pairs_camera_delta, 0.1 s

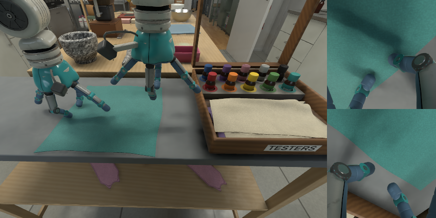R -20 -45 336, -1 75 66, 15 -65 74, 28, tips 0 -21 123, 96 0 108, 0 20 123, -95 0 110. L -237 -2 384, 0 75 66, -15 66 -74, 28, tips 0 21 123, 96 0 108, 0 -21 123, -96 0 108. Base. Head 13 41. Camera 1125, 0 -75 -66

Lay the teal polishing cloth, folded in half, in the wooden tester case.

R: position x=-2 y=+20 z=+17 thumb thumb_x=+0 thumb_y=+0 thumb_z=+0 index index_x=+0 index_y=+0 index_z=+0 middle middle_x=+0 middle_y=+0 middle_z=+0 ring ring_x=-2 ring_y=+0 ring_z=-2 | L: position x=-1 y=+1 z=+1 rotation rx=-0.1 ry=-0.1 rz=+0.0 grip=+2 thumb thumb_x=+0 thumb_y=+0 thumb_z=+0 index index_x=+0 index_y=+0 index_z=+0 middle middle_x=+0 middle_y=+0 middle_z=+1 ring ring_x=+0 ring_y=+0 ring_z=+0 | base forward=+0 left=+0 turn_left=+0.0 | head pan=-0.1 tilt=+0.0
